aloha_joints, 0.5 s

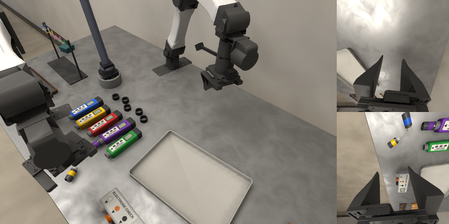R joints 3 20 78 77 89 -15, 399 -293 130, 8 2 -100, -30 96 -1, 75. L joints 10 19 83 76 87 -3, 379 240 118, 3 -6 -100, 22 97 -5, 49. Camera 790 -237 620, -57 40 -72, 58 82 0
[0.166, 0.331, 1.444, 1.324, 1.522, -0.054, 0.65, 0.045, 0.350, 1.365, 1.344, 1.557, -0.255, 1.00]

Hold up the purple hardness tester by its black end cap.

[0.411, 0.234, 1.618, 1.153, 1.468, -0.139, 0.65, 0.069, 0.273, 1.444, 1.280, 1.486, -0.540, 1.00]
